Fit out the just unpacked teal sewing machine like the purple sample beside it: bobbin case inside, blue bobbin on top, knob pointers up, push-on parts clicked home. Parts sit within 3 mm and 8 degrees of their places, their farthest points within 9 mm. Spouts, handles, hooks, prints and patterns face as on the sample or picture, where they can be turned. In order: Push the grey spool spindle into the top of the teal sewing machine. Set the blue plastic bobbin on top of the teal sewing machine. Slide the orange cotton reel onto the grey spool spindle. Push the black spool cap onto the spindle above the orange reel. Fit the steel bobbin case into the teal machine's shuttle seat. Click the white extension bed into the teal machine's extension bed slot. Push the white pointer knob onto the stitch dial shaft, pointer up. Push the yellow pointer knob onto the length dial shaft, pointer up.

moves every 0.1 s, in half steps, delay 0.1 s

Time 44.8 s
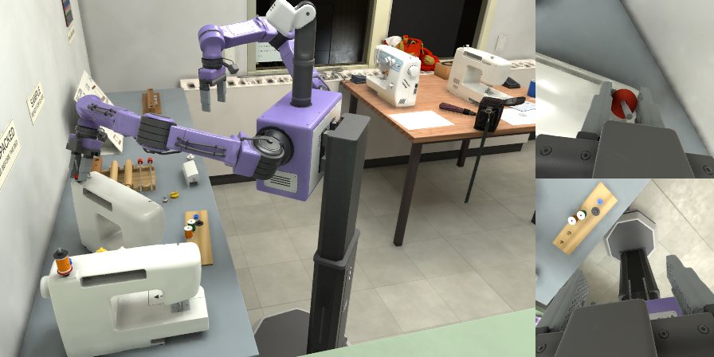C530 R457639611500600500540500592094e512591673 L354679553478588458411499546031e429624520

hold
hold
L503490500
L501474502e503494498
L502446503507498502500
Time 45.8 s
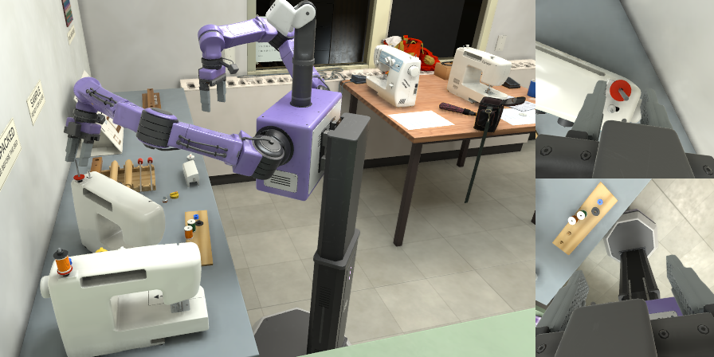C530 R456639611500600500540500592094e512590673 L356664554475591468409490541043e432618515

L579480550532486505491
L594514559534484504500
L606544565535482503500
L610564567533480500500e501550446
L611580565529478498500e497558457
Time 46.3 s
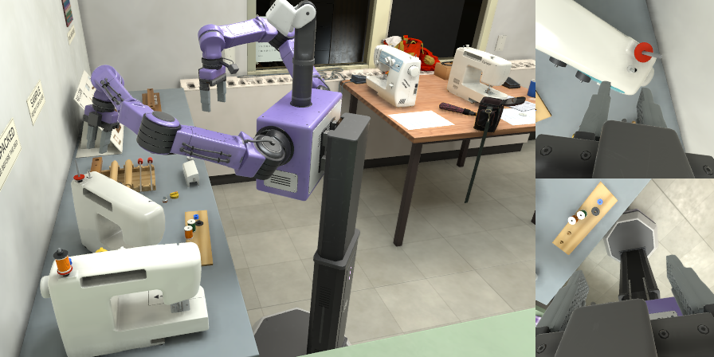C530 R456639611500600500540500592094e512590673 L372660564473595486407478528034e434618504

L607588563526478495500
L603596562522478493500
L602600560518478491500
L603604557513478487500
L600604554509476485500
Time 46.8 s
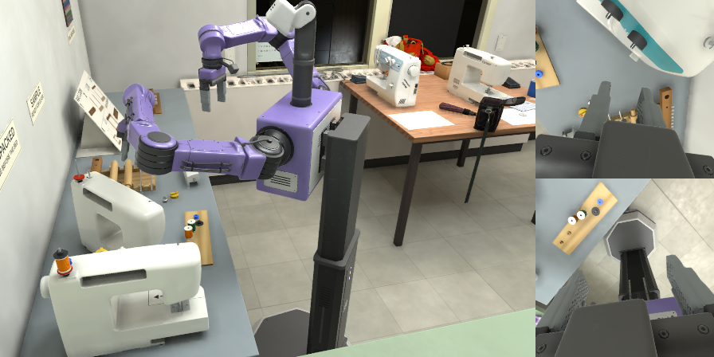C530 R456639611500600500540500592094e512590673 L393677577476597499403476510034e433629498

L599606552505476484500
L598608551499476483500
L595610548494476482500
L594610546491478482500e478556563
L593610544488478481500
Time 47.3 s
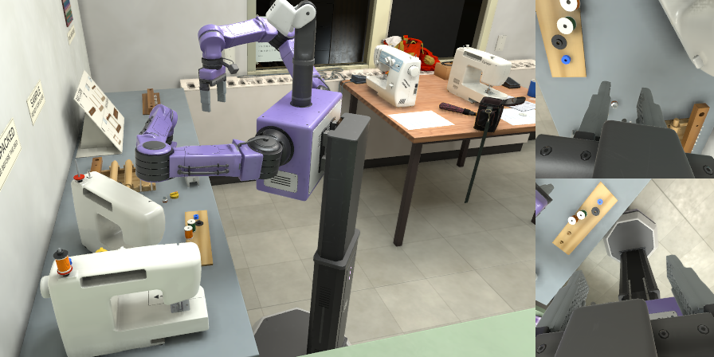C530 R457639611500600500540500592094e512590673 L412698587487599499401487493034e430638505

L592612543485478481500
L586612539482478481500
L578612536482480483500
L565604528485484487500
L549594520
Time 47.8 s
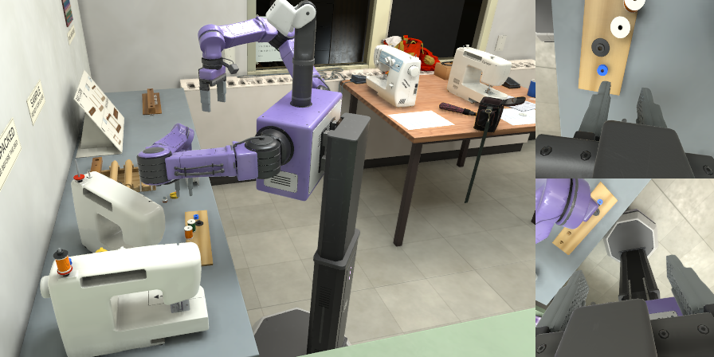C530 R457639611500600500540500592094e512590673 L430720595500599487402498479034e426650520

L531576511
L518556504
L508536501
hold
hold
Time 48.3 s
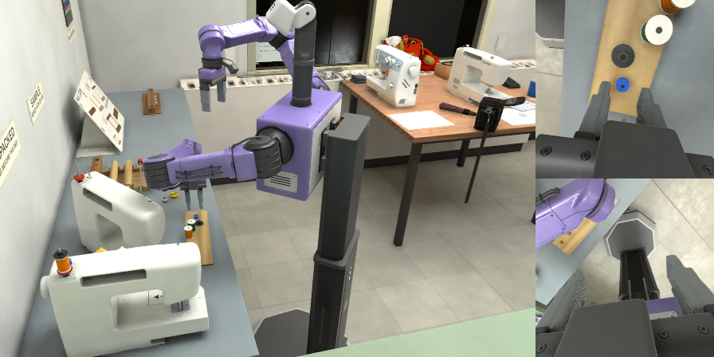C530 R457639611500600500539500592094e512590673 L436735598505598483403500475034e427658527

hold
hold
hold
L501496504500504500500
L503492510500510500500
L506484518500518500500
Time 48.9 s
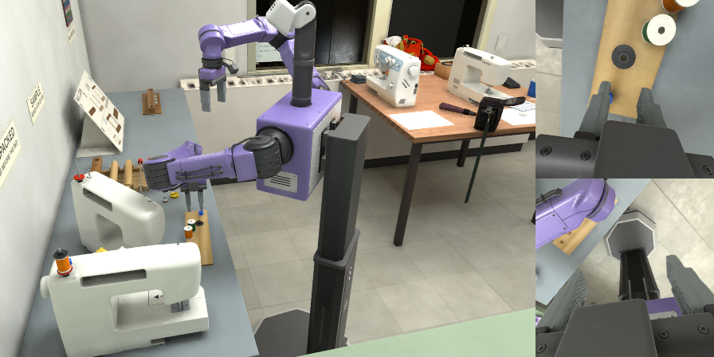C530 R457639611500600500540500592094e512590673 L436736598504598483403500475034e427658527

L511480524500526500500
L516480531501530502500
L518486529501530502500
L517498525502526499500
L512510516502520499500
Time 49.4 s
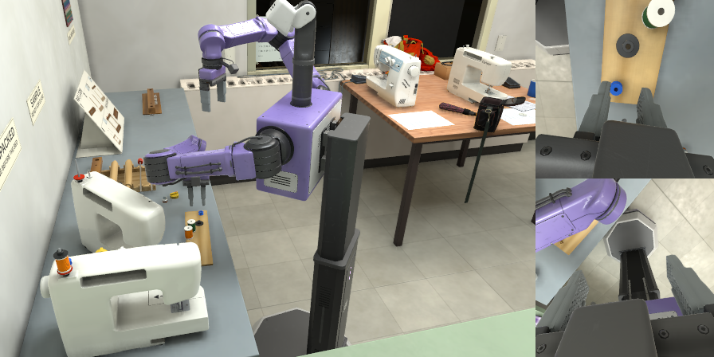C530 R457639611500600500540500592094e512590673 L439733603501599483400500491034e427656532

L507518509
L504522502500506500500e504518505
hold
hold
hold
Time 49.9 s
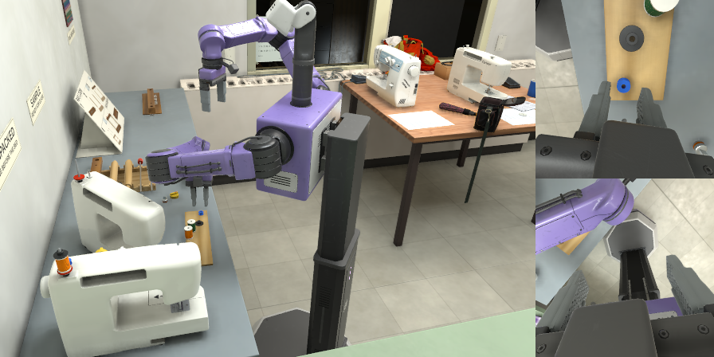C530 R456639611500600500539500592094e512590673 L440736605500599483400500500034e428657534

hold
L500514500
L500526500
L499540498
L500542497
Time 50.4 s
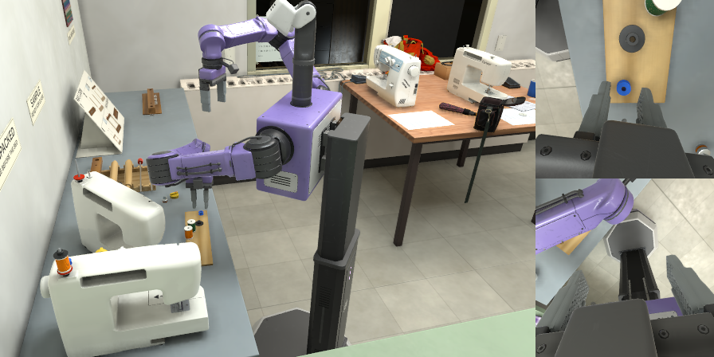C530 R457639611500600500540500592094e512590673 L440738605500599483400500500034e428659534

L500538497
L500528497
L500518500
L500510500
hold
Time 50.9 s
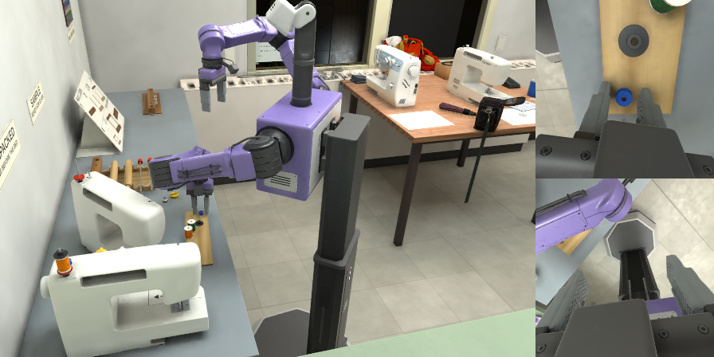C530 R457639611500600500540500592094e512590673 L440744604500599483400500500034e429662535

hold
hold
L500500500500500500480
hold
hold
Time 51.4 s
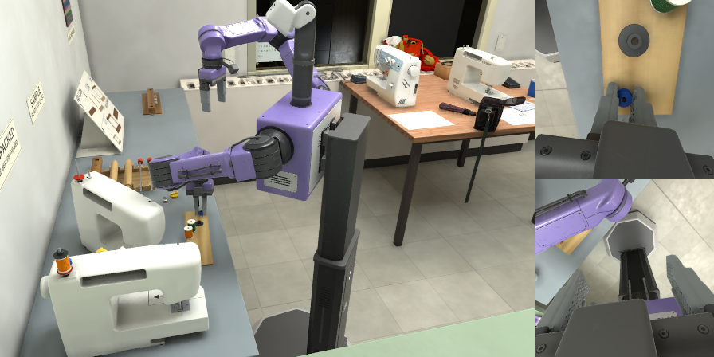C530 R457639611500600500540500592094e512590673 L440745604500599483400500500018e429662535

hold
L500500500500500500495
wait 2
L500482500
L499462498
L491436495
L481416489500502500500
L464398480499506498500
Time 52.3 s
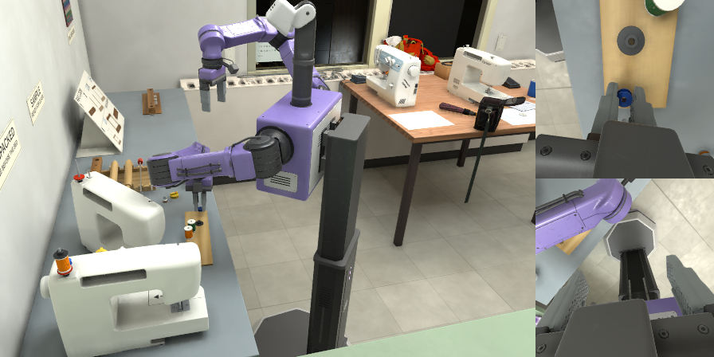C530 R456639611500600500540500592094e512590673 L439739604500599484400500500018e428660534

L445390469498508497500
L429386461498510497500
L420388456498512497500
L413392453498514497500e501436449
L410396449498516497500
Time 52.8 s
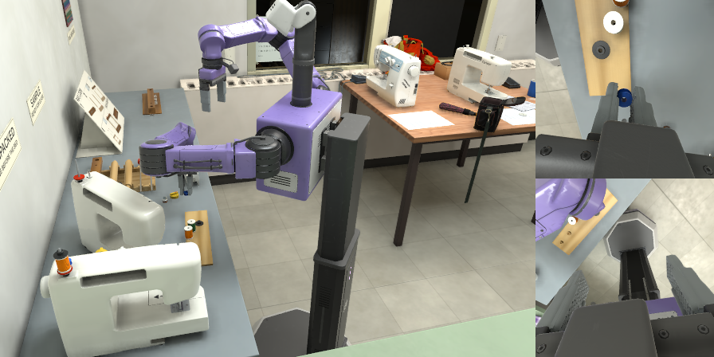C530 R456639611500600500540500592094e512590673 L427717597500599483400501507018e426646526

L407400448499518498500
L403402446499520498500
L401406445500524500500
L399408444500526500500
L399410444500528500500
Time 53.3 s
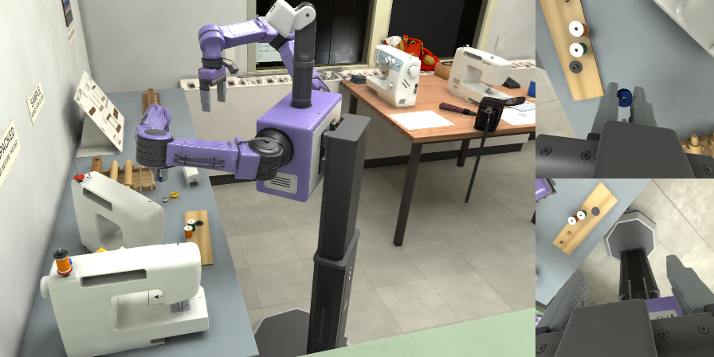C530 R457639611500600500539500592094e513591673 L408698587499598482402503520018e428634516

L396412444500530500500
L395416443501532502500
L393418441501534502500
L391422438501536502500
L389424439501538502500
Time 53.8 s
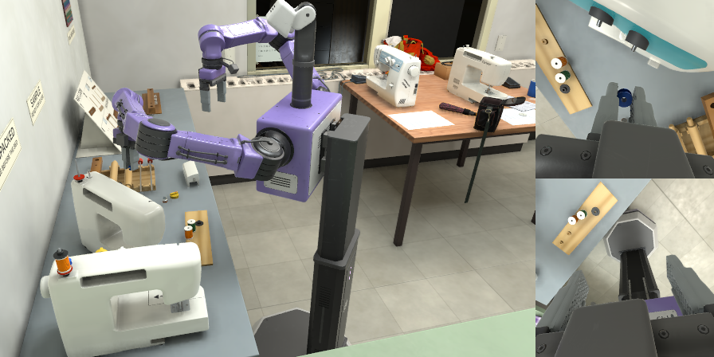C530 R457639611500600500540500592094e513591673 L387681576495599484409502540018e431625511

L391432441502538503500
L395442443501536504500
L407460448501530504500
L423476456501526504500
L445498469501520504500
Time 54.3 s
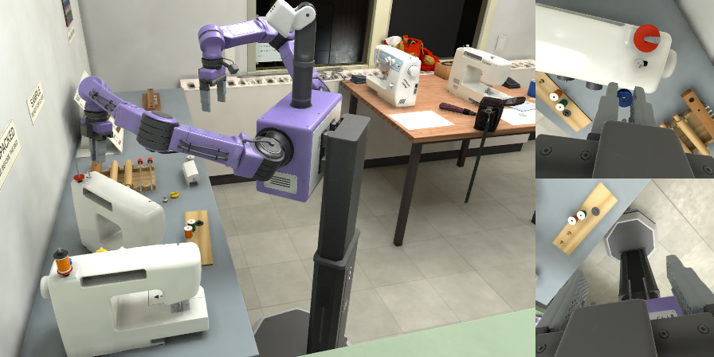C530 R457639611500600500540500592094e513591673 L367669564491599486421501561018e432620513

L465518481500516503500
L481528489
L492530496
hold
L500512500
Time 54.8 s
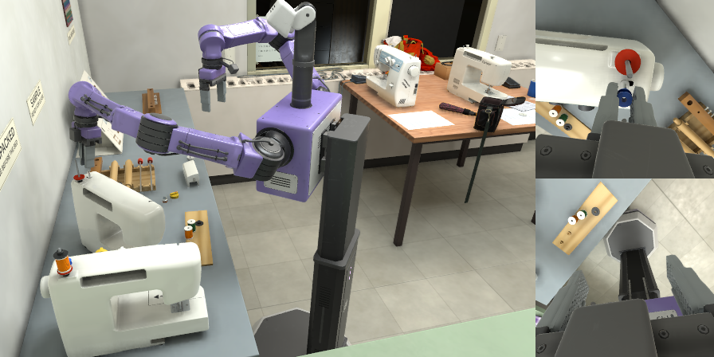C530 R456639611500600500540500592094e513591673 L361672561488598487426500567018e431622513

hold
hold
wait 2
L500504500
L498508501
L498512501
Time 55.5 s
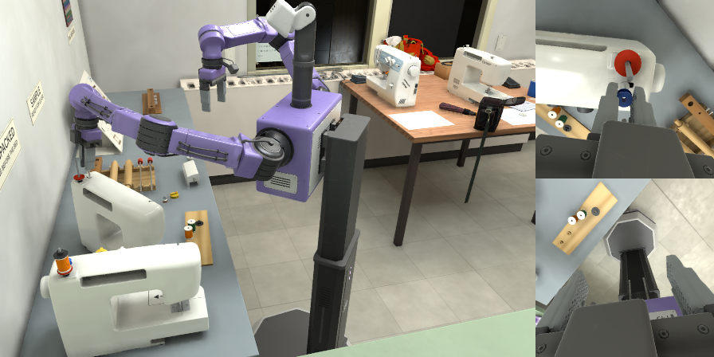C530 R456639611500600500540500592094e513591673 L361673561488598487426500567018e431623513

L498512501502500499500
L498512501
L500514500
L500514500
L501514502
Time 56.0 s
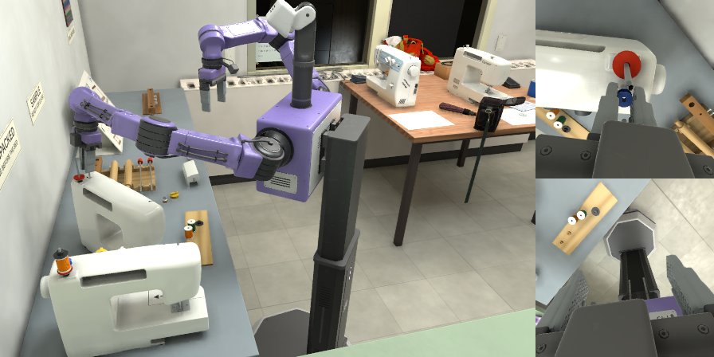C530 R456639611500600500540500592094e513591673 L360676561489599488426500567018e430624513

L501512502
L501512502
L500514500
L500516500
L500518500
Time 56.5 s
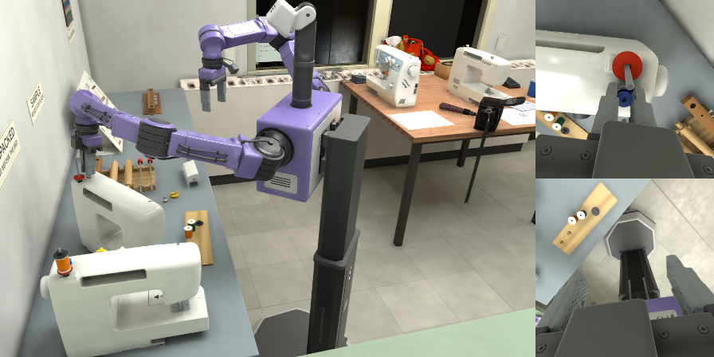C530 R457639611500600500539500592094e513591673 L360678561488599488426499567018e430625513

L500518500
hold
hold
hold
hold
L500500500
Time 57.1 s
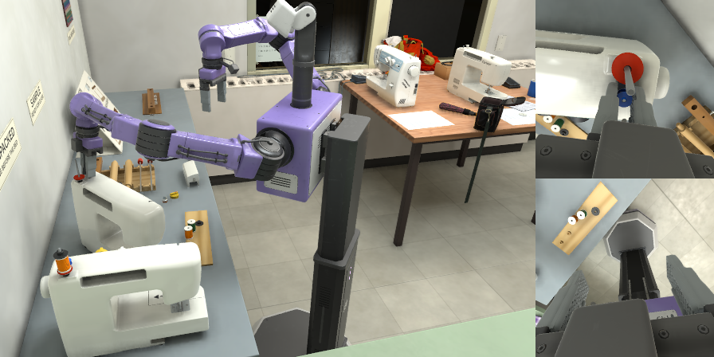C530 R457639611500600500540500592094e513591673 L360680561489599488426500567018e430626512

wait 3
L500500500500500500510
L500500500500500500509
hold
L500488500
L501474502
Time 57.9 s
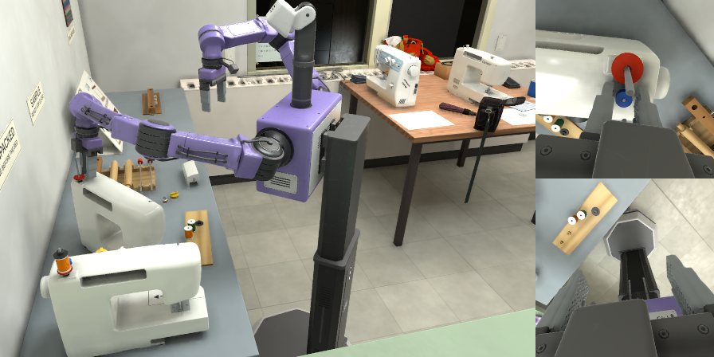C530 R456639611500600500540500592094e513591673 L360680561489599488426500567027e430626513

L512462509
L525456516500500500518
L555464531
L585478541499502498500
L610502547498502497500
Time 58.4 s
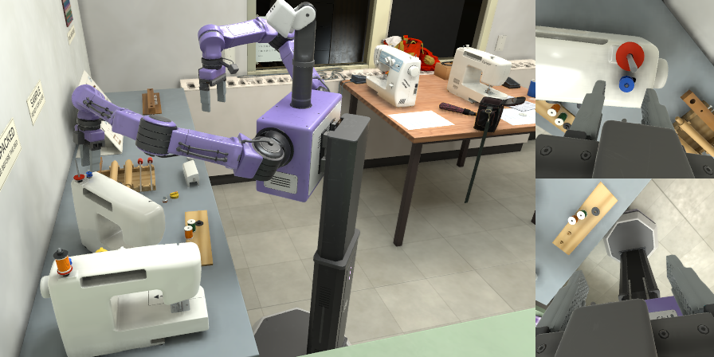C530 R456639611500600500540500592094e513591673 L364674563489599488426500567045e431622512

L626526544495500494500
L632546539495498494500
L631564532495494494500
L628576525494490495500
L625586517493484498500
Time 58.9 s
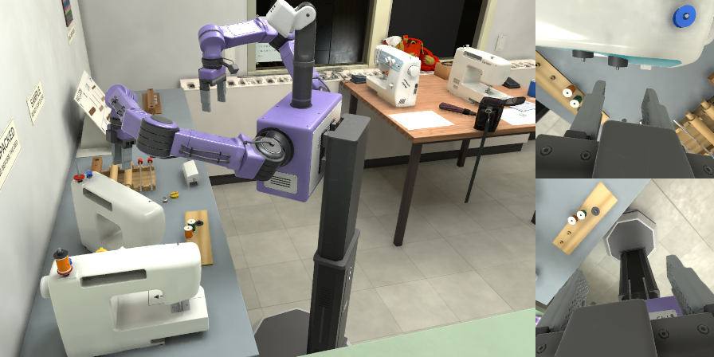C530 R457639611500600500539500592094e513591673 L387678572491599486426503567045e433621506

L621592510491478502500
L618598505491474505500e489542496
L611602500489470506500
L608606495491466507500
L602608492490462510500
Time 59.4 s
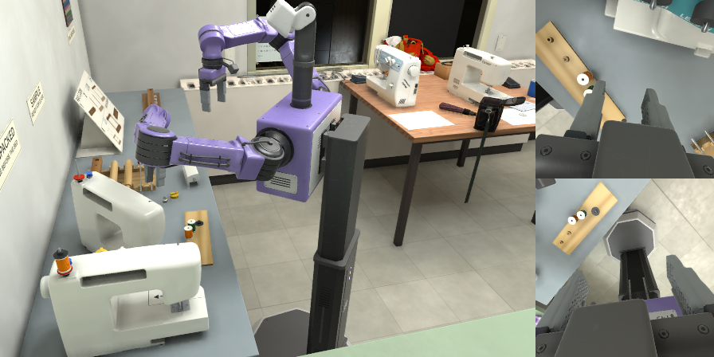C530 R457639611500600500540500592094e513591673 L410697574492597479417505556045e431628505

L599610487491460512500
L587608485491462512500
L576600484493466511500
L559588485495476506500
L542574485498486504500
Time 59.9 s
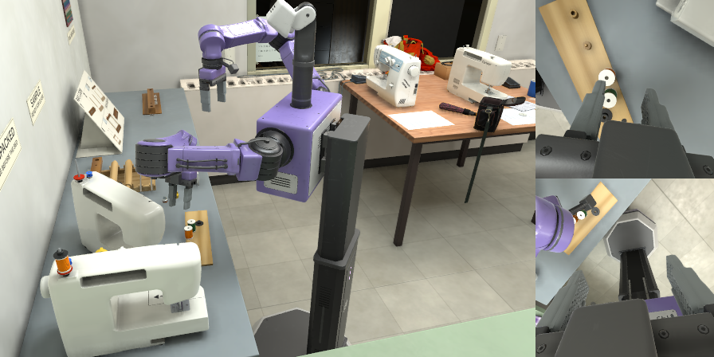C530 R457639611500600500540500592094e513591673 L429718571491595470405501533045e428638509

L524558489e497540502
L511542491
L504528495
hold
hold
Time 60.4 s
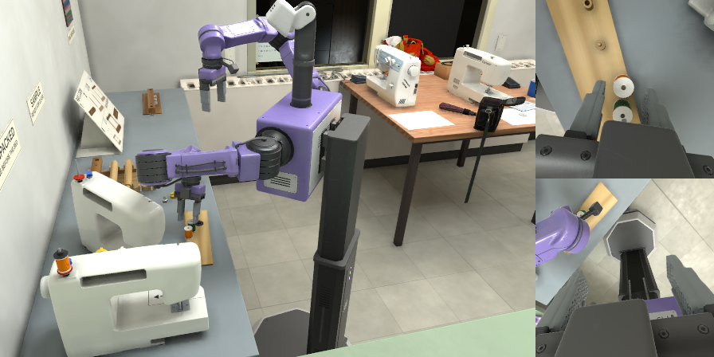C530 R457639611500600500540500592094e512591673 L434730569491595469404500527045e428645510

hold
hold
L500514497
L499528493
L498544491
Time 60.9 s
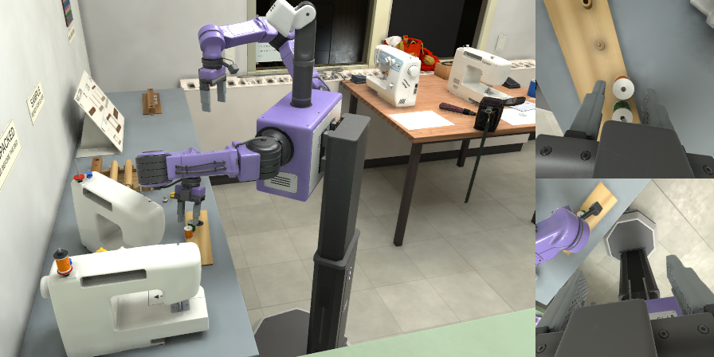C530 R457639611500600500540500592094e512591673 L434731569491595469404500527045e428646510

L498550491
L499544493
L498534494
L499520496
hold
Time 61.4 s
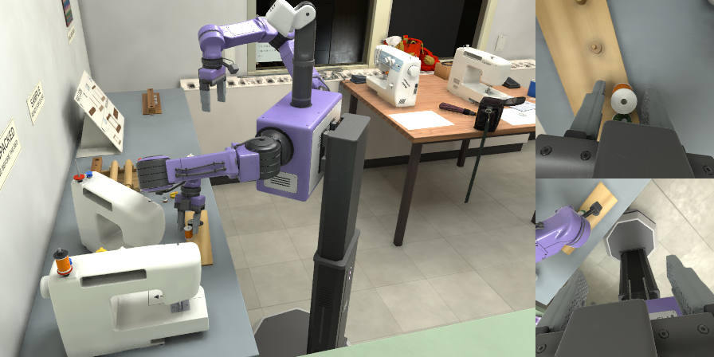C530 R456639611500600500540500592094e512591673 L434740568491595469404500527045e428650510

hold
L500502500
L500500500500500500477
hold
L500500500
